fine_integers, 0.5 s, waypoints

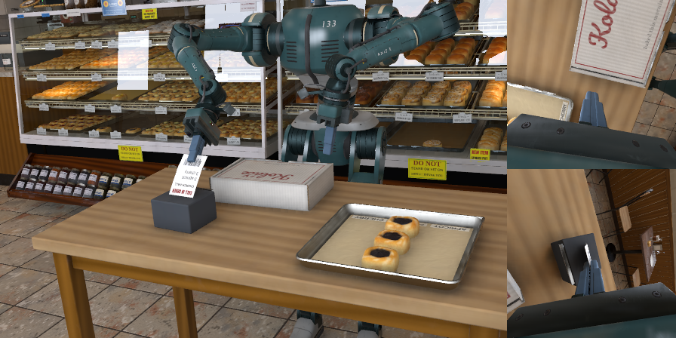R 682 -114 153, 74 9 -66, 67 -7 74, 0. L 518 189 148, 7 -17 -98, -100 -1 -7, 0. Base. Camera 1889 697 559, -84 -45 -29, -45 89 -8
68249,-11365,15311,17850,17253,8906,18,51785,18856,14847,21710,-21543,2646,0,0,0,0

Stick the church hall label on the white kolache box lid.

61174,-6930,18554,17619,17680,8958,16,51780,18821,14817,21710,-21543,2647,43,5,-10,-3
